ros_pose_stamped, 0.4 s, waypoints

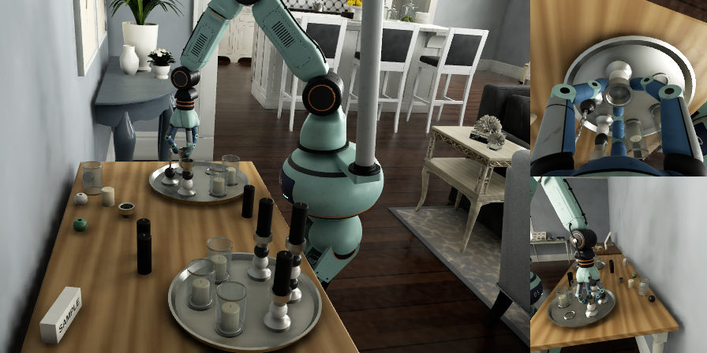R 377 -180 87, 0 0 -100, -97 26 0, 37, tips 0 -26 146, 23 13 146, -23 13 146. Base. Camera 488 1328 650, -24 -89 -39, -97 22 9
pose: {position: {x: 0.3770, y: -0.1795, z: 0.0873}, orientation: {x: 0.610, y: -0.793, z: -0.001, w: 0.001}}
gripper: {position: 0.0372}
thumb: {thumb_x: 0.0000, thumb_y: -0.0263, thumb_z: 0.1456}
index: {index_x: 0.0230, index_y: 0.0135, index_z: 0.1459}
middle: {middle_x: -0.0235, middle_y: 0.0129, middle_z: 0.1459}
base: {forward: 0.0000, left: 0.0000, turn_left: 0.000}

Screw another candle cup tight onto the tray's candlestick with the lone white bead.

pose: {position: {x: 0.3773, y: -0.1796, z: 0.0890}, orientation: {x: 0.840, y: -0.543, z: 0.000, w: 0.001}}
gripper: {position: 0.0471}
thumb: {thumb_x: 0.0000, thumb_y: -0.0308, thumb_z: 0.1456}
index: {index_x: 0.0274, index_y: 0.0158, index_z: 0.1460}
middle: {middle_x: -0.0271, middle_y: 0.0161, middle_z: 0.1461}
base: {forward: -0.0002, left: 0.0002, turn_left: 0.000}
